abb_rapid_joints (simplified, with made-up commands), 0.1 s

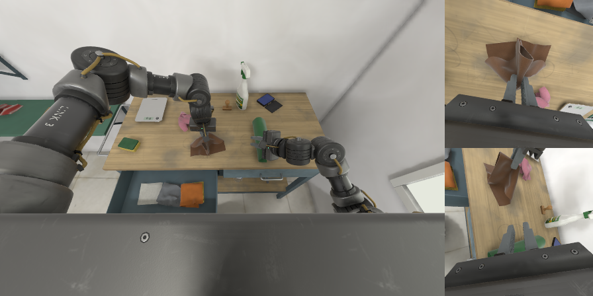R joints 14 27 -17 128 -67 -47 7, 482 -140 1028, 61 51 -61, 71 1 71, 18. L joints 88 8 -113 87 -67 -11 -11, 554 86 980, 18 4 -98, 1 100 4, 11. Torso joints 892. Base. Head 0 59. Camera 118 0 1572, 52 0 -86, 0 -100 0
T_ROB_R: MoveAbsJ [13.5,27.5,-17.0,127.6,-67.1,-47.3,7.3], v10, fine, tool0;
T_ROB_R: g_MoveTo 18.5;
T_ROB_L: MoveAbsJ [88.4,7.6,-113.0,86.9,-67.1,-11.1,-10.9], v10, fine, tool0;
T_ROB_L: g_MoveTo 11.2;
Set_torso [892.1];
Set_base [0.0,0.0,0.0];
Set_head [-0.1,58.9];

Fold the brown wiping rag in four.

T_ROB_R: MoveAbsJ [13.5,27.5,-17.0,127.5,-67.1,-47.3,7.3], v10, fine, tool0;
T_ROB_L: MoveAbsJ [86.8,7.1,-113.7,81.4,-64.2,-11.1,-15.0], v300, fine, tool0;
T_ROB_L: g_MoveTo 6.4;
